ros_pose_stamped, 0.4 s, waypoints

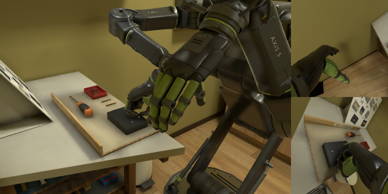R 412 -100 35, -1 0 -100, 68 -73 -1, 0, tips 16 37 105, 23 55 108, 7 45 63, -10 43 57, -22 42 51. L 558 226 264, 0 0 -100, -100 0 0, 96, tips 15 12 123, 21 -106 124, 4 -106 125, -13 -107 122, -28 -104 102. Base. Camera 833 483 470, -55 -71 -44, -80 60 2
right_pose: {position: {x: 0.4116, y: -0.0999, z: 0.0346}, orientation: {x: -0.930, y: -0.368, z: 0.002, w: 0.003}}
right_gripper: {position: 0.0000}
right_thumb: {thumb_x: 0.0158, thumb_y: 0.0369, thumb_z: 0.1054}
right_index: {index_x: 0.0229, index_y: 0.0548, index_z: 0.1079}
right_middle: {middle_x: 0.0066, middle_y: 0.0446, middle_z: 0.0634}
right_ring: {ring_x: -0.0098, ring_y: 0.0428, ring_z: 0.0566}
right_little: {little_x: -0.0219, little_y: 0.0416, little_z: 0.0512}
left_pose: {position: {x: 0.5583, y: 0.2263, z: 0.2642}, orientation: {x: 0.707, y: -0.707, z: -0.001, w: 0.001}}
left_gripper: {position: 0.0960}
left_thumb: {thumb_x: 0.0150, thumb_y: 0.0120, thumb_z: 0.1231}
left_index: {index_x: 0.0211, index_y: -0.1056, index_z: 0.1242}
left_middle: {middle_x: 0.0040, middle_y: -0.1062, middle_z: 0.1253}
left_ring: {ring_x: -0.0125, ring_y: -0.1069, ring_z: 0.1215}
left_little: {little_x: -0.0281, little_y: -0.1044, little_z: 0.1022}
base: {forward: 0.0000, left: 0.0000, turn_left: 0.000}

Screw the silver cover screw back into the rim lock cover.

right_pose: {position: {x: 0.4113, y: -0.1008, z: 0.0336}, orientation: {x: -0.918, y: -0.396, z: 0.003, w: 0.002}}
right_thumb: {thumb_x: 0.0162, thumb_y: 0.0348, thumb_z: 0.1054}
right_index: {index_x: 0.0235, index_y: 0.0569, index_z: 0.1079}
right_middle: {middle_x: 0.0066, middle_y: 0.0450, middle_z: 0.0640}
right_ring: {ring_x: -0.0098, ring_y: 0.0428, ring_z: 0.0575}
right_little: {little_x: -0.0216, little_y: 0.0416, little_z: 0.0512}
left_pose: {position: {x: 0.5580, y: 0.2261, z: 0.2646}, orientation: {x: 0.707, y: -0.707, z: -0.001, w: 0.000}}
base: {forward: 0.0000, left: 0.0002, turn_left: 0.000}
